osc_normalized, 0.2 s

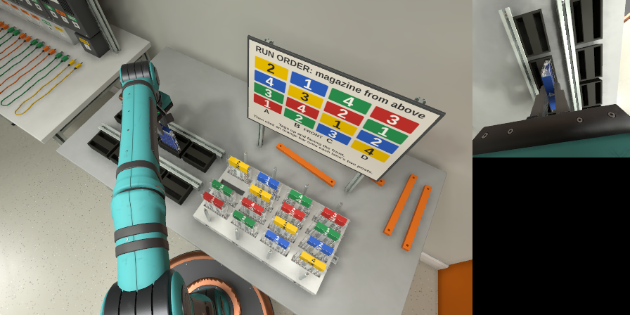R 421 410 142, 0 0 -100, -100 -6 0, 13. Base. Camera 154 -116 905, 37 31 -88, 59 -81 -3

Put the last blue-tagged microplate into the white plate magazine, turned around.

[-0.034, -0.097, 0.202, 0.000, -0.001, -0.202, 0.99, 0.000, 0.000, 0.000]
